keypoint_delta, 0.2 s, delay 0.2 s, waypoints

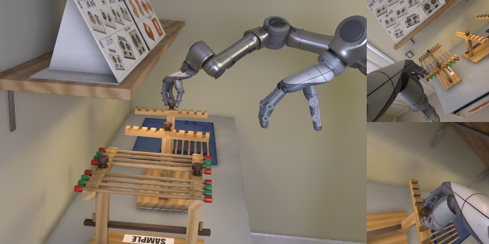R -15 447 1596, 0 100 1, -77 0 63, 25, tips 15 30 134, 25 71 136, 6 71 136, -11 65 131. L 269 295 949, 0 100 0, 100 0 -6, 104, tips 9 10 133, 25 -112 135, 6 -113 135, -11 -113 131. Base. Camera 755, 2 31 95, 100 -6 0

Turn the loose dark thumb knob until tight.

R501500502512500516484500480t500497500i500503500m500504500r500504500 L501499501499501500499500500 B500500500
